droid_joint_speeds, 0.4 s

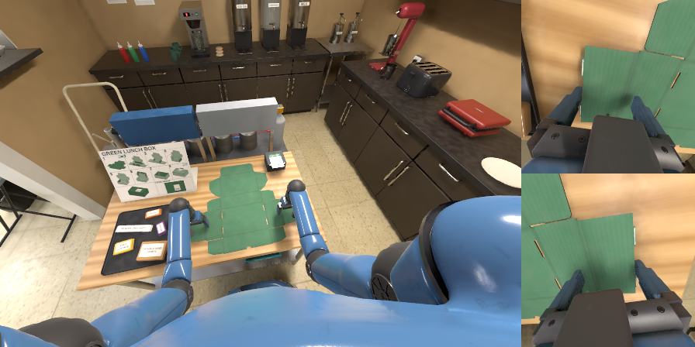R joints 4 7 83 3 -91 -6, 481 -236 30, 0 5 -100, 3 -100 -5, 94. L joints 5 8 83 2 -91 -5, 484 239 30, 0 -4 -100, 0 -100 4, 91. Torso joints 798. Base. Camera 104 -15 896, 60 -12 -79, -19 -98 0

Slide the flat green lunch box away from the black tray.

[-0.20, -0.10, 0.14, -0.01, -0.05, -0.48, 0.00, -0.51, 0.09, -0.06, -0.07, -0.04, 0.50, 0.04, -0.002, 0.001, 0.001, 0.006]
